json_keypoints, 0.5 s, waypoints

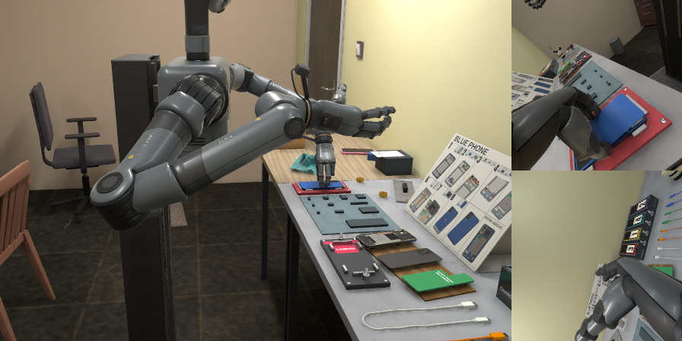R 432 -252 432, 61 77 17, 76 -51 -42, 96, tips 17 -13 122, 29 106 123, 6 107 125, -18 107 121. L 458 360 35, 2 -4 -100, -4 100 -4, 54, tips 18 -9 124, 27 -81 125, 6 -78 123, -13 -42 60. Base. Camera 160 -1278 610, 3 95 -31, 100 -3 1
{"right": {"points": [358.4, -344.5, 411.3, 388.0, -222.6, 456.4, 475.7, -281.3, 408.1], "thumb": [16.8, -12.7, 121.9], "index": [29.1, 106.0, 123.5], "middle": [5.6, 107.0, 124.6], "ring": [-18.0, 106.8, 121.1]}, "left": {"points": [455.8, 364.3, 154.7, 456.7, 396.7, 33.4, 459.8, 323.2, 36.2], "thumb": [17.9, -9.5, 123.5], "index": [26.7, -81.1, 124.6], "middle": [5.6, -78.2, 123.4], "ring": [-13.4, -41.7, 59.5]}, "base": [0.0, 0.0, 0.000]}

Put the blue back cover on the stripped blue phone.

{"right": {"points": [359.3, -344.2, 411.2, 388.9, -222.3, 456.2, 476.6, -280.9, 407.9]}, "left": {"points": [457.8, 366.7, 151.9, 459.7, 391.1, 30.9, 459.6, 333.2, 33.1], "thumb": [17.6, -14.8, 123.5], "index": [26.7, -77.1, 124.6], "middle": [5.6, -77.2, 124.1], "ring": [-13.4, -41.7, 59.4]}}
